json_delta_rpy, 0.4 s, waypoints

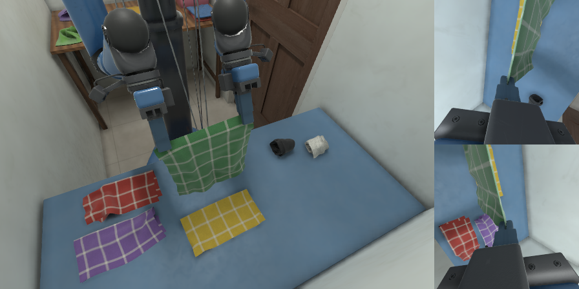R 497 -102 1071, 54 4 -84, 84 7 54, 2. L 478 104 1070, 54 5 -84, -84 -7 -54, 2. Base. Camera 798 -94 1444, -57 22 -79, 33 94 2

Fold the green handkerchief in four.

{"right": {"position": {"x": 10.5, "y": -0.1, "z": -5.4}, "rotation": {"roll": -0.1, "pitch": 0.7, "yaw": 0.1}, "grip": 0.00}, "left": {"position": {"x": 10.5, "y": 0.1, "z": -5.2}, "rotation": {"roll": 0.0, "pitch": 0.6, "yaw": 0.0}, "grip": 0.00}, "base": {"forward": -1.6, "left": 0.0, "turn_left": 0.0}}
